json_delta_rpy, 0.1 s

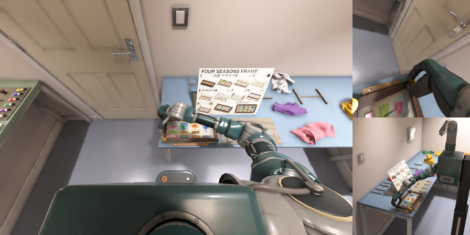R 458 75 832, 1 1 -100, 69 73 1, 10, tips 13 34 123, 22 53 122, 6 65 125, -10 41 62, -21 39 56. Base. Head 0 62. Camera 118 -3 1495, 47 0 -88, 0 -100 0

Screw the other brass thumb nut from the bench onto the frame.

{"arm": {"position": {"x": -2.3, "y": -0.6, "z": -0.4}, "rotation": {"roll": 0.2, "pitch": 0.6, "yaw": 7.7}, "grip": 0.00, "index": {"index_x": 0.2, "index_y": -1.7, "index_z": -0.3}, "middle": {"middle_x": 0.0, "middle_y": -1.2, "middle_z": -0.8}, "ring": {"ring_x": 0.0, "ring_y": -0.1, "ring_z": -1.3}}}
